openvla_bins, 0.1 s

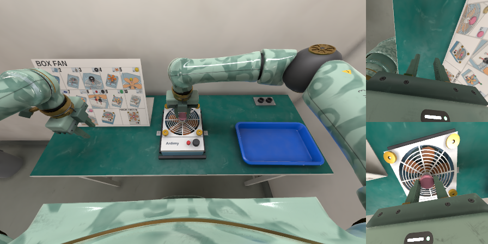R -2 -31 551, 0 53 85, 100 -1 1, 34. L -348 29 479, 0 53 85, 4 -85 53, 36. Base. Camera 563, 0 -53 -85

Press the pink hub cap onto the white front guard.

128 128 129 128 128 128 57 128 128 128 128 128 128 83 128 128 128
